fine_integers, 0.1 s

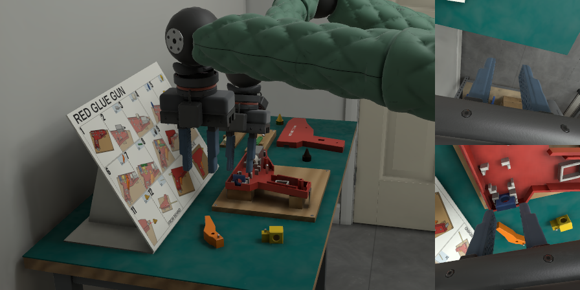R 728 149 91, 4 27 -96, -99 14 0, 31. L 757 429 213, 0 0 -100, -99 13 0, 32. Base. Camera 574 1326 594, 16 -92 -36, -99 -16 -3
72802,14906,9099,-19138,22096,2581,3121,75699,42883,21253,-20712,23615,19,3211,0,0,0

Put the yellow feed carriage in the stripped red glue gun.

71881,16612,10162,-17750,23441,2182,5021,75676,42868,21276,-20713,23615,22,3211,2,-2,-3
